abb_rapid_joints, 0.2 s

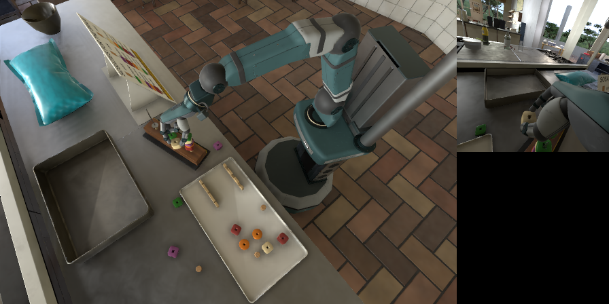R joints -7 13 88 35 39, 671 107 199, 18 40 -90, 92 -40 0, 14, tips 15 27 124, 15 68 125, 7 45 63. Torso joints 504. Camera 583 477 810, -9 -43 -90, -97 23 -1
MoveAbsJ [-6.9,13.1,87.8,34.8,39.2], vmax, fine, tool0;
g_MoveTo 14.0;
Set_thumb [15.3,27.2,124.1];
Set_index [14.8,67.6,125.2];
Set_middle [6.6,44.7,62.6];
Set_torso [504.5];

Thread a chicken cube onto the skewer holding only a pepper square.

MoveAbsJ [-1.9,14.3,85.3,36.2,39.2], vmax, fine, tool0;
g_MoveTo 0.4;
Set_thumb [15.5,37.5,121.6];
Set_index [16.3,57.2,122.3];
Set_middle [6.6,44.8,62.6];
